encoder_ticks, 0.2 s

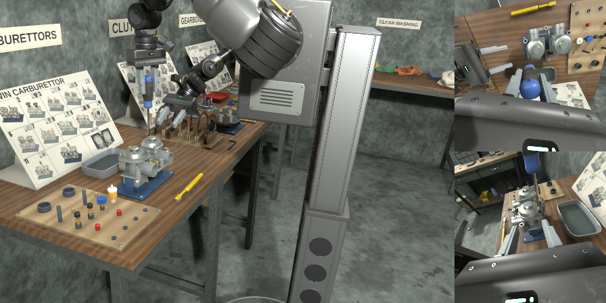R joints 62 59 -98 120 -12 8 -126, 417 -129 1008, 13 90 -42, 99 -15 0, 48. L joints 123 -13 -121 93 -50 33 -13, 451 -58 1133, -4 2 -100, 52 86 0, 33. Torso joints 852. Base. Camera -19 987 1428, 18 -90 -40, -97 -23 6
2748,2715,933,3408,1913,2138,612,48,3451,1901,675,3111,1482,2421,1902,33,852,0,0,2048

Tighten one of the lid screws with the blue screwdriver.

2749,2714,934,3406,1912,2139,613,48,3459,1886,658,3110,1494,2420,1560,0,851,0,0,2048
